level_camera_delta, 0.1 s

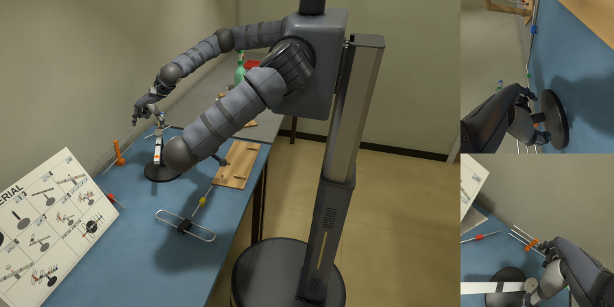R -301 568 1061, 0 100 -1, -96 0 28, 66, tips 12 -9 122, 21 103 125, 3 41 78, -10 41 64, -22 40 58. L -211 737 1065, -74 68 -2, 5 3 -100, 47, tips 15 -4 124, 15 -89 125, 6 -43 74, -9 -40 66, -21 -39 60. Camera 792, 0 55 84, 100 0 0

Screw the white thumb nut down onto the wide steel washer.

R500500500500500500506t501497500i497504499m501502498r500500502l500500501 L500500500500500500499t500500500i500500500m500500500l500500500
